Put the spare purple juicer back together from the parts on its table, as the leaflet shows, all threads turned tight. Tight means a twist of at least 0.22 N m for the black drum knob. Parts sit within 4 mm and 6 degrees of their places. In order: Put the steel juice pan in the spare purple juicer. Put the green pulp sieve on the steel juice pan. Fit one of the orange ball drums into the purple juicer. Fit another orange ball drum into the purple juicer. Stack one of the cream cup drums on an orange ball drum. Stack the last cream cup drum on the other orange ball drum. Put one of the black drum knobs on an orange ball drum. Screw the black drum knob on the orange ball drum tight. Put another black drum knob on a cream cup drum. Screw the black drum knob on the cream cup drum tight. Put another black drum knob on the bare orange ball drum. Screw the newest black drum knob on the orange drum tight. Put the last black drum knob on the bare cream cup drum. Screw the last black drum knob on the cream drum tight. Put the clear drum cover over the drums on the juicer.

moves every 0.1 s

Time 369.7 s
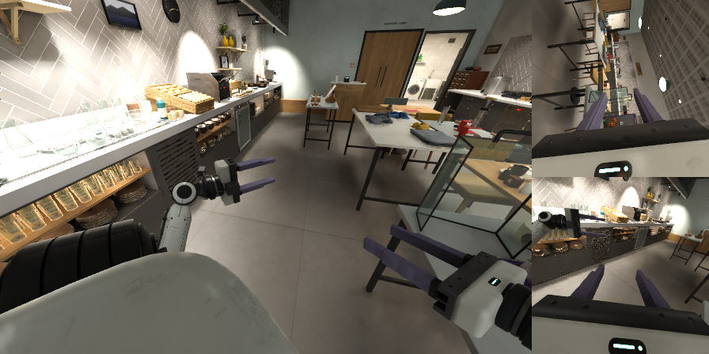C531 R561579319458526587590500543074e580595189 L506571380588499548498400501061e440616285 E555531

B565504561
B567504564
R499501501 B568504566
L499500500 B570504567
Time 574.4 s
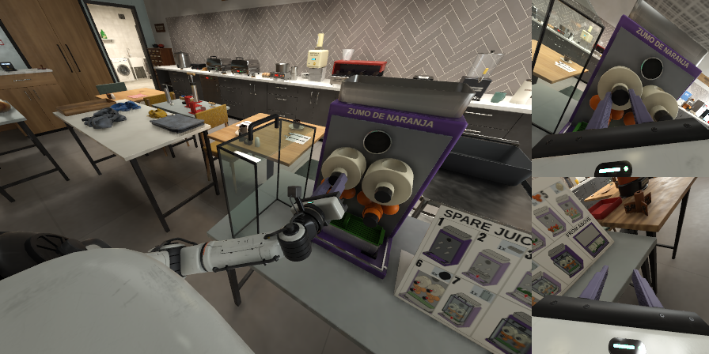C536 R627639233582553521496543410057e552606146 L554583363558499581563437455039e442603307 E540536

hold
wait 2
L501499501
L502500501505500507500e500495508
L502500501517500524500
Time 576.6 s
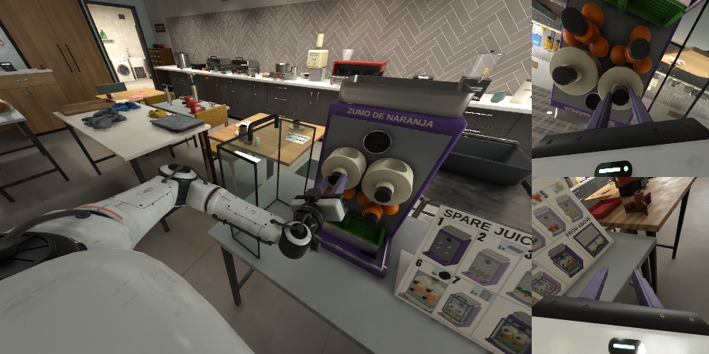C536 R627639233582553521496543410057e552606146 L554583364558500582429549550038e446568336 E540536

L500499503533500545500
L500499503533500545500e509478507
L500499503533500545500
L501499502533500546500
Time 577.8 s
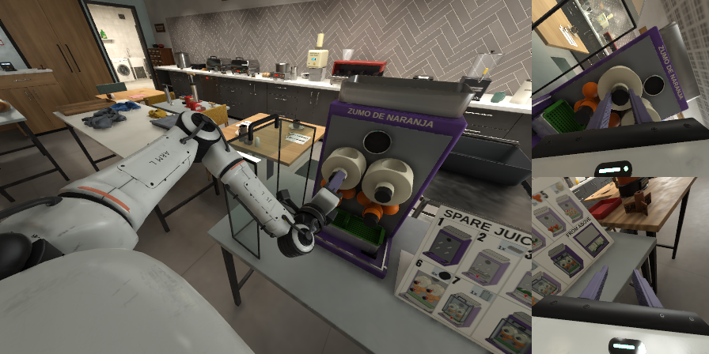C536 R627639233582553521496543410057e552606146 L554583364558500582530407479038e463539340 E540536

L501499502505500506500
hold
hold
L500500500500500500500
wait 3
L500500500500500500513
hold
hold
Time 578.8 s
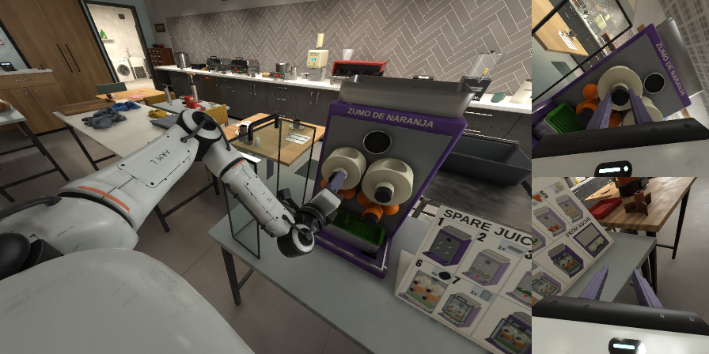C536 R627639233582553521496543410057e552606146 L554583364558500582535410475038e463538340 E540536

hold
hold
hold
L500500500497500495500
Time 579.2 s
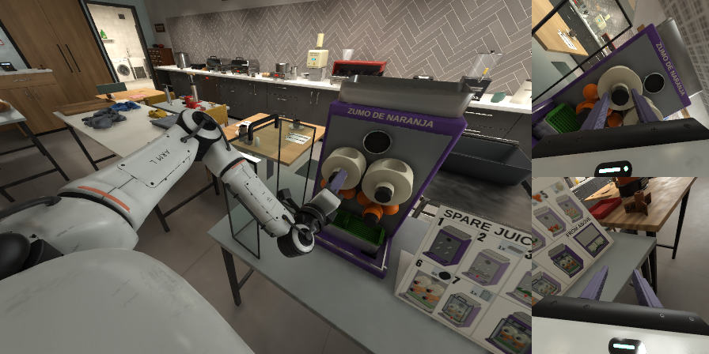C536 R627639233582553521496543410057e552606146 L554583364558500582534409476051e463538340 E540536

L501500501485500478500
L500499501473500461500
L499499501468500454500
L499500500467501453500
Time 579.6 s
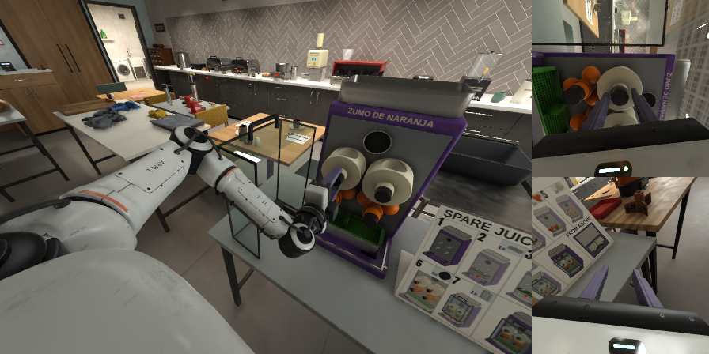C536 R627639233582553521496543410057e552606146 L554583364558500582478404515051e457547340 E540536

L499500499467501453500e484523498
L499500499467500453500
L500500499467500453500
L499501500467500453500e488521495
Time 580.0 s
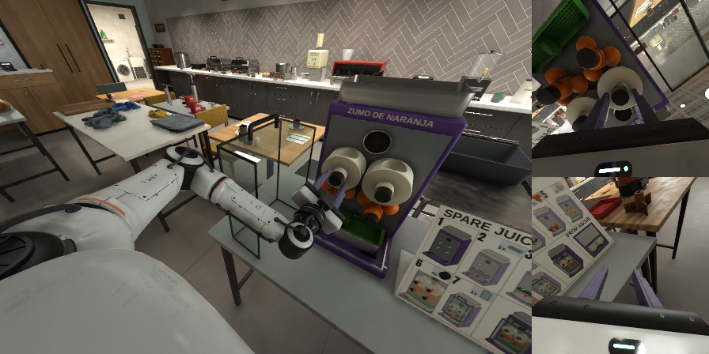C536 R627639233582553521496543410057e552606146 L554583364557500582430449550051e451558339 E540536

L500500500467501453500
L500499500467500452500
L500500500467500453500e492521493
L500500500467500453500
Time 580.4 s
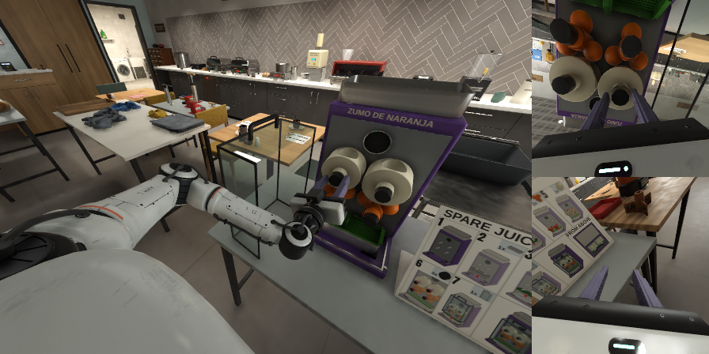C536 R627639233582553521496543410057e552606146 L554583364558500582427544552051e447567336 E540536

L500500500467500453500
L500500500467500453500e494519491
L500500500467500453500
L501500499467500452500
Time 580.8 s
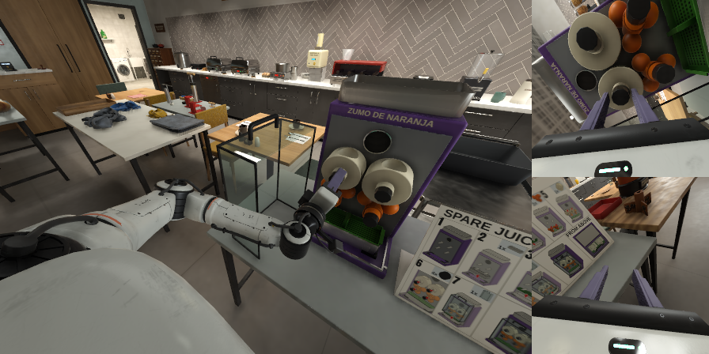C536 R627638233582553521496543410057e552606146 L554583364558500582481597514051e444576332 E540536

L500501499467500452500e495519488
L500500500467500453500
L500500500467501453500
L500500500467500453500e496520486
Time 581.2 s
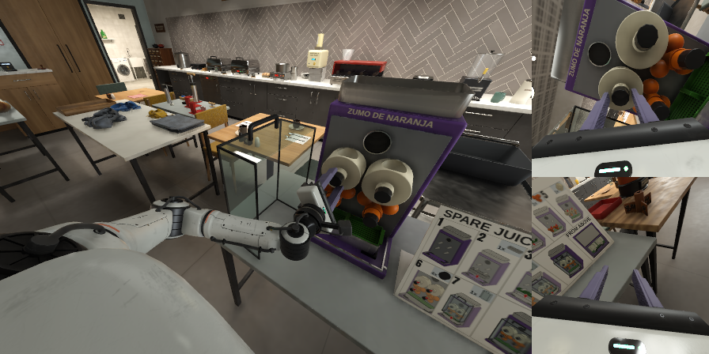C536 R627639233582553521496543410057e552606146 L554583364558500581542586471051e441585325 E540536

L500500500467500453500
L500500500467500453500
L500500500466500453500e499521481
L500499499467501453500
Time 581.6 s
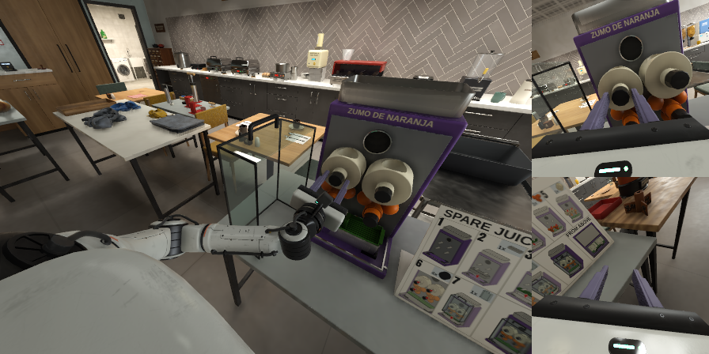C536 R627639233582553521496543410057e552606146 L554583364558500582582504442051e441594318 E540536

L500500499467500453500e501521477
L500501500467500453500
L500500500467500453500
L500500500467500453500e507521469
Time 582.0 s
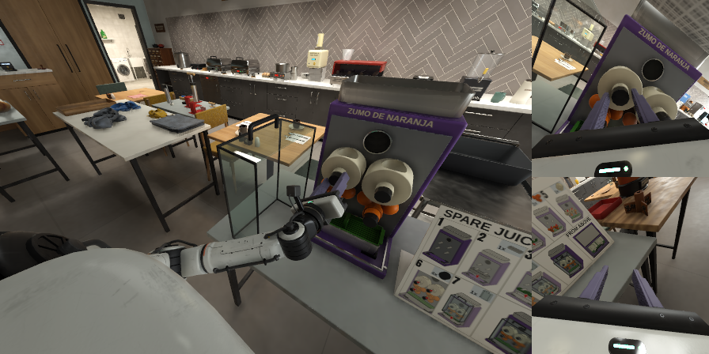C536 R627639233582553521496543410057e552606146 L554583364558500582555426461051e443604306 E540536

L500499500467500453500
L500500500470500457500e511518468
L500501500482500475500
L500500500495500492500
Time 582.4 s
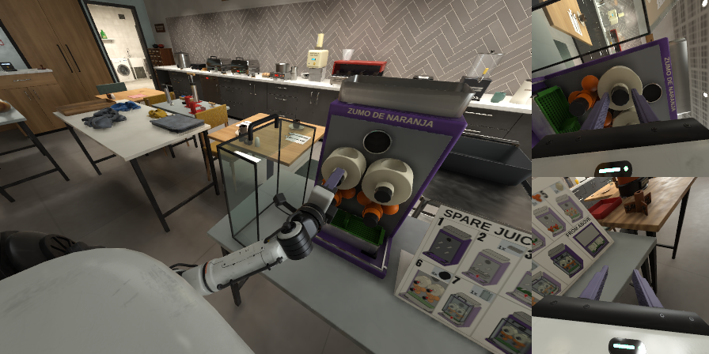C536 R627639233582553521496543410057e552606146 L554583364558500582511401492051e446611294 E540536

hold
hold
L500500500500500500478
L500500500
hold
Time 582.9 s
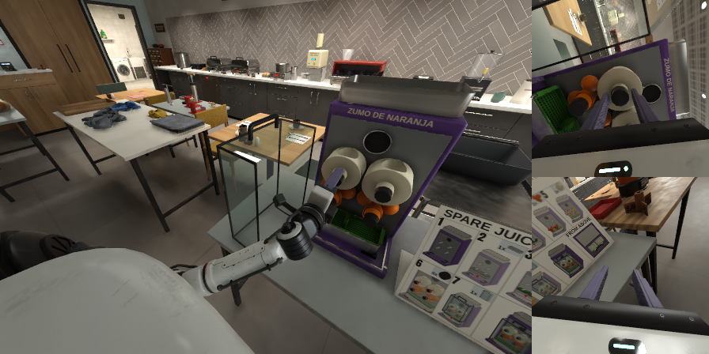C536 R627639233582553521496543410057e552606146 L554583364558499582510401492051e447611294 E540536

hold
hold
hold
L500500500503500505500
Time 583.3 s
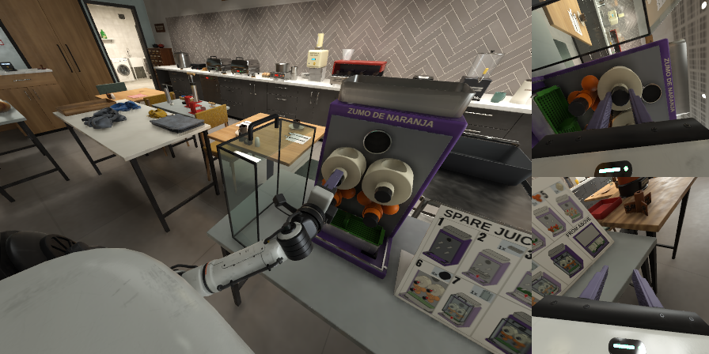C536 R627639233582553521496543410057e552606146 L554583364558500582511401492038e446611293 E540536

L500500500515500522500
L501500500528500539500e489483532
L501500500533500546500
L500500500533500547500e492477534
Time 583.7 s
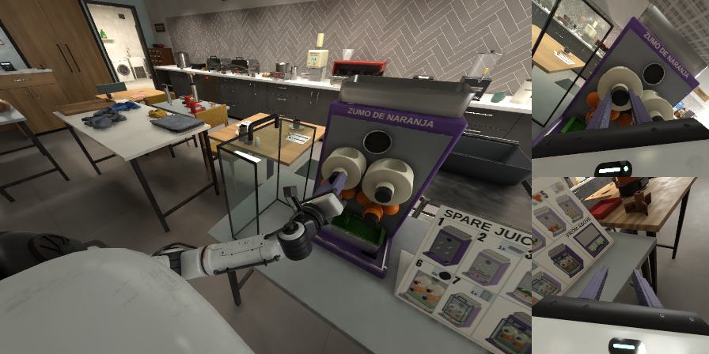C536 R627639233582553521496543410057e552606146 L554583364558500582561434456038e443605304 E540536

L500500500533500547500
L500500500534500547500e496477528
L500500500534500547500
L500500500533500547500e500477523
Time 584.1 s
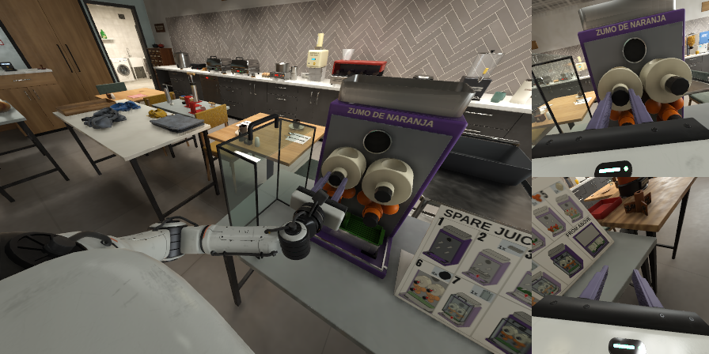C536 R627638233582553521496543410057e552606146 L554583364558500581580515443038e441595317 E540536

L500500500533500547500
L500500500534500547500e502477519
L500500500534499547500
L500500500534500547500
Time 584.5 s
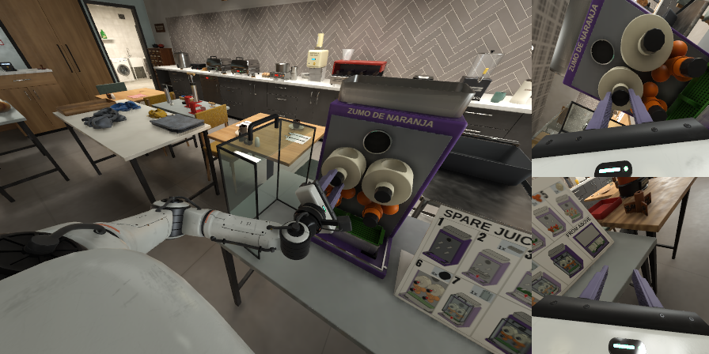C536 R627639233582553521496543410057e552606146 L554583364558500581549580465038e442585325 E540536

L499500500534500547500e504479514
L499500500534500547500
L499500500534500546500
L499500500534500546500e506480511
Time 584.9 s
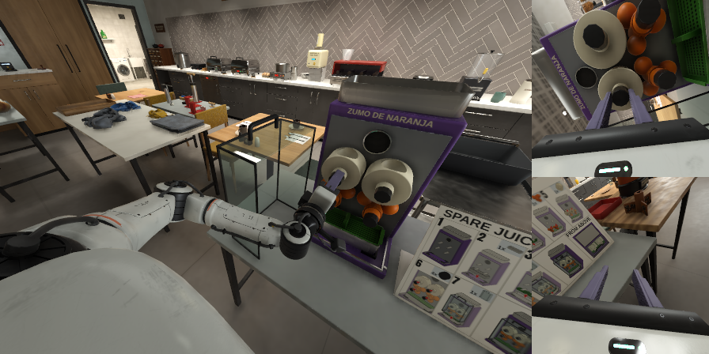C536 R627639233582553521496543410057e552606146 L554583364558501582472594519038e443577331 E540536

L499499500534500547500
L499499500534500547500
L500499500534500546500e507480509
L500499500534501546500
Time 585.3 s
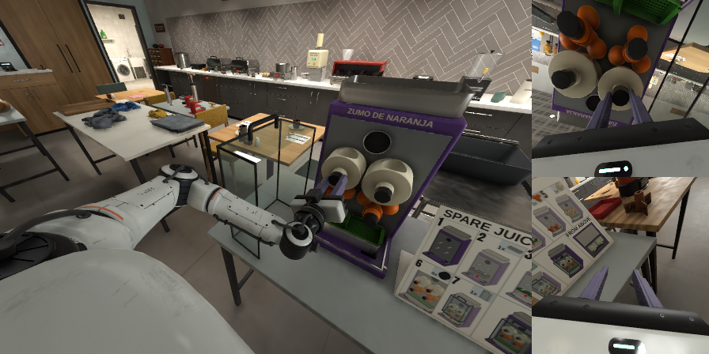C536 R627639233582553521496543410057e552606146 L554583364557500582423534554038e447568335 E540536

L500499500534501547500
L500499500534501547500e508478507
L500499500534501547500
L500499500534501547500
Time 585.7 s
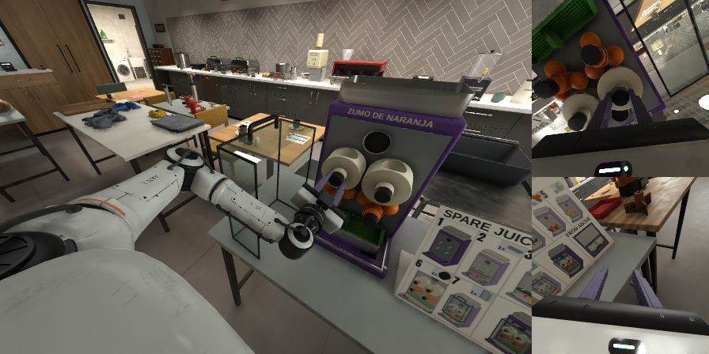C536 R627639233582553521496543410057e552606146 L554583364557500582430449549038e451559338 E540536

L500499500533501547500e511475505
L500499500533500547500
L500499500533500547500
L500499500533500547500e516474501
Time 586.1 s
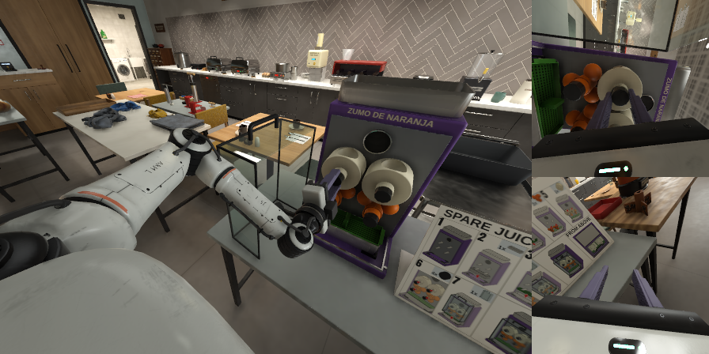C536 R627639233582553521496543410057e552606146 L554583364558500582487401509038e456548340 E540536

L500500500533500547500
L500500500530500543500
L500500500518500525500
L500500500506500508500
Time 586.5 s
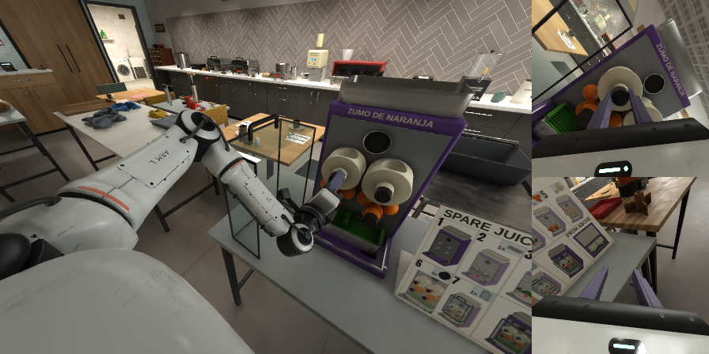C536 R627639233582553521496543410057e552606146 L554583364558500581534409475038e463539340 E540536

hold
hold
L500500500500500500514
hold
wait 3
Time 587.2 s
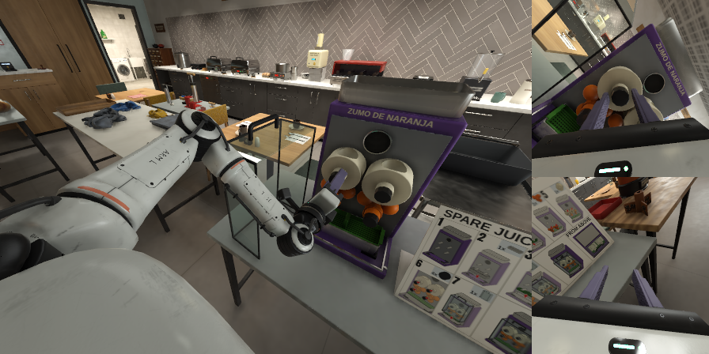C536 R627639233582553521496543410057e552606146 L554583364558500581535410474052e463538340 E540536

hold
L500500500497500495500
L500500500484500478500
L500500500472500461500e484520502
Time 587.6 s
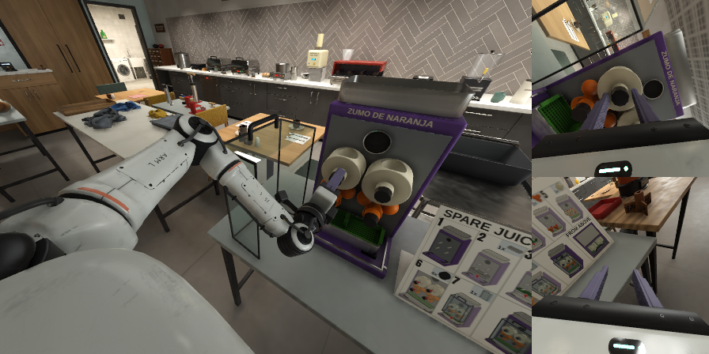C536 R627639233582553521496543410057e552606146 L554583364558500582514401490052e461541340 E540536

L500500500468500454500
L500500499467500453500
L500500500467500453500
L500500500467501453500e486522497
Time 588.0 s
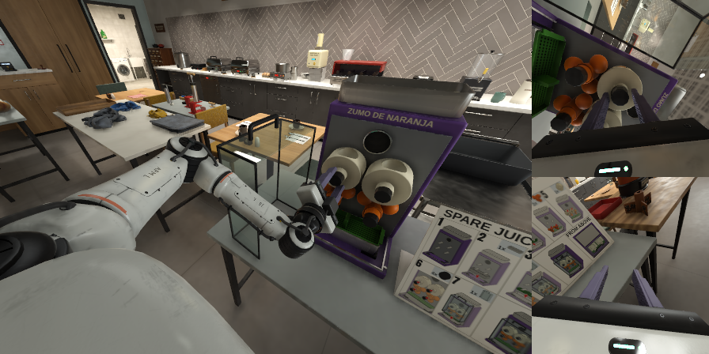C536 R627639233582553521496543410057e552606146 L554583364557500582454417532052e454552340 E540536

L500500500467501453500
L500500500467500453500
L500500500467500453500e491521494
L500500500467500453500
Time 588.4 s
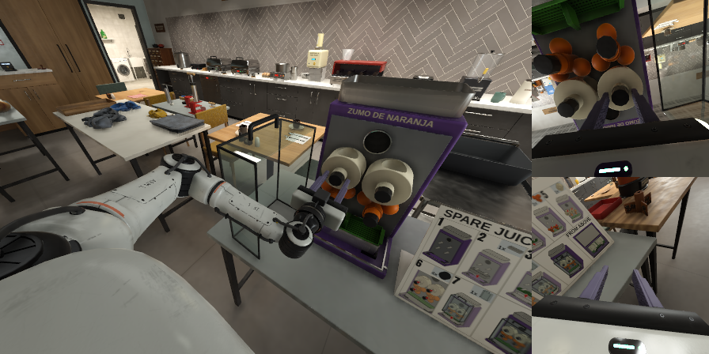C536 R627639233582553521496543410057e552606146 L554583364558500582418501558052e449562337 E540536

L500500500467500453500
L500500499467500453500e492521492
L500500500467500453500
L500500500467500452500e494519491
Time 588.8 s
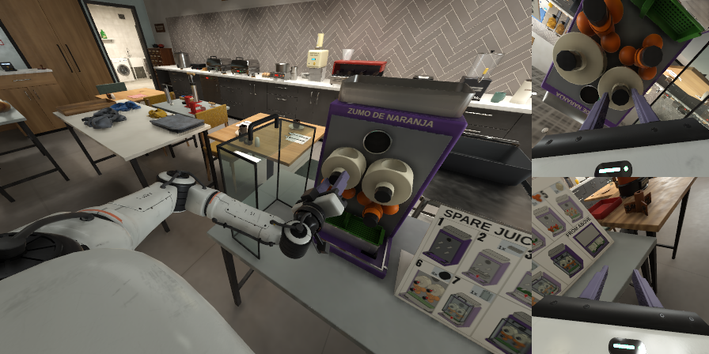C536 R627639233582553521496543410057e552606146 L554583364558500582448578536052e445571334 E540536

L500500500467500453500
L500500499467500453500
L500500499467500453500e495520488
L500500500467500453500
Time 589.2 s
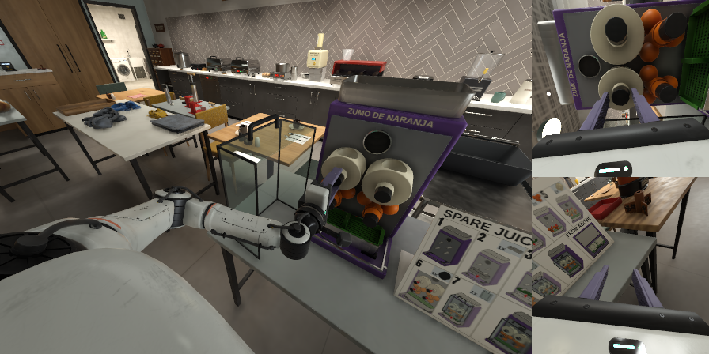C536 R627639233582553521496543410057e552606146 L554583364558500582516598489052e443580329 E540536

L501500500467500453500
L500500500467500453500e497520486
L500500500467500453500
L500500500467500453500
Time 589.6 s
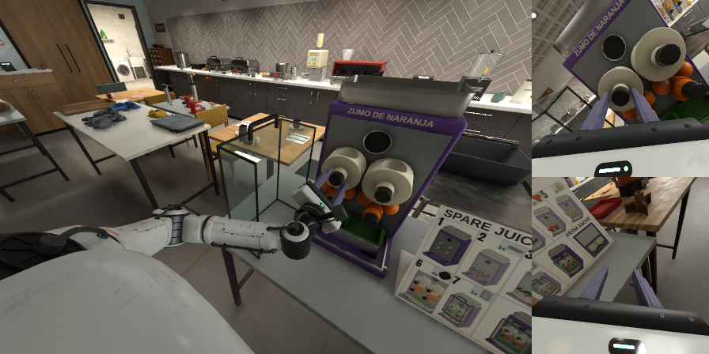C536 R627639233582553521496543410057e552606146 L554583364558500582572548449052e441589322 E540536

L500500500467500453500e499521481
L500500499467500453500
L500500499467500453500e501521477
L500500500467500452500
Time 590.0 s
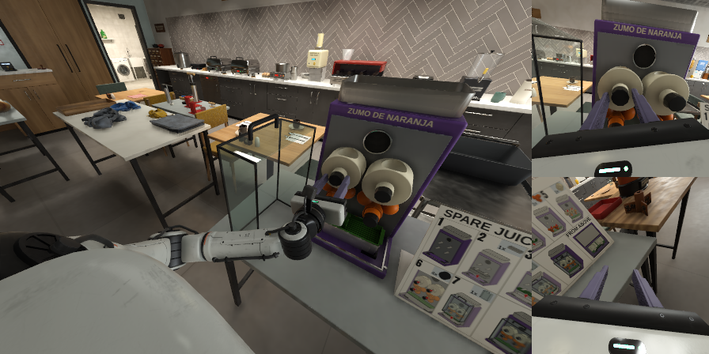C536 R627639233582553521496543410057e552606146 L554583364558500582576463447052e442599313 E540536

L500500500467500452500e504522472
L500500500467501453500
L500499500467501453500
L500500500470500458500e511518467
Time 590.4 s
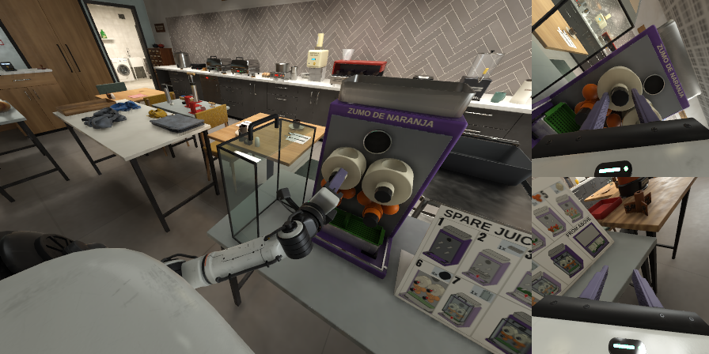C536 R627638233582553521496543410057e552606146 L554583364558500581525405482052e445608299 E540536

L500500500482500475500
L500500500
hold
hold
hold
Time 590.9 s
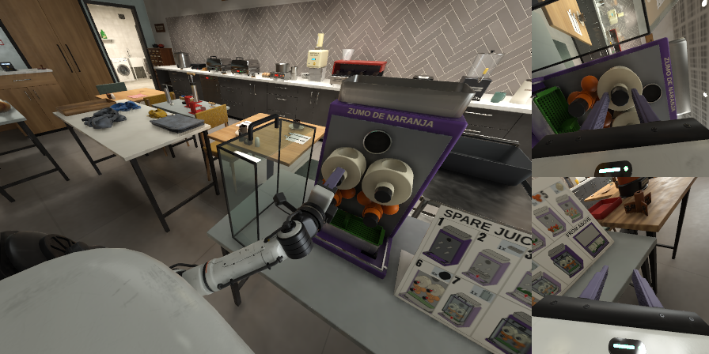C536 R627639233582553521496543410057e552606146 L554583364558500581511401492052e447611294 E540536

L500500500500500500478
hold
hold
hold
hold
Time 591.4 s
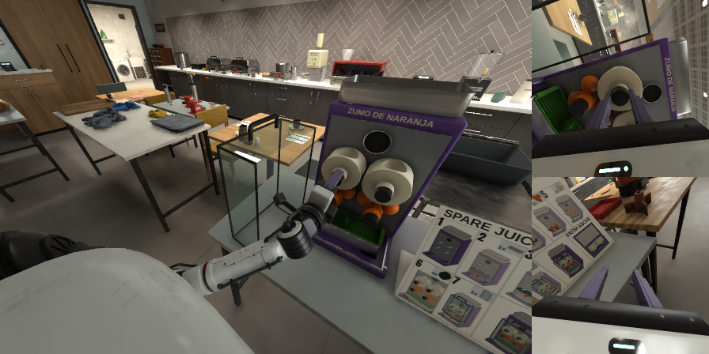C536 R627639233582553521496543410057e552606146 L554583364558500581511401492039e447611294 E540536

L500500499509500512500
L501500499522500531500e491487525
L501500499531500543500
L500500500533500546500e491478534
